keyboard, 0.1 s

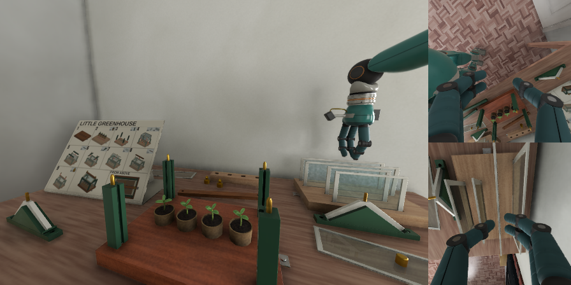R 433 96 439, 2 100 4, 30 -4 95, 16, tips 0 -17 145, 12 16 147, -12 16 147. L -314 -65 4, 0 100 -1, -60 0 80, 45, tips 0 32 146, 12 -31 147, -12 -31 147. Base. Head -22 8. Camera 247, 0 14 99, 100 0 0

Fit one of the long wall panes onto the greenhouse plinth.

R> a1 f8 x7
